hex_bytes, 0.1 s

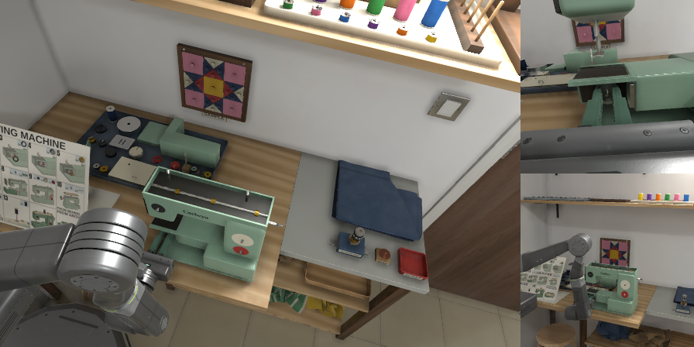R -167 836 443, 24 0 97, 97 0 -24, 13. Base. Camera 892, 9 77 63, 99 -12 0

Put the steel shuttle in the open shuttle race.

8008017E4800800800E0F800800800
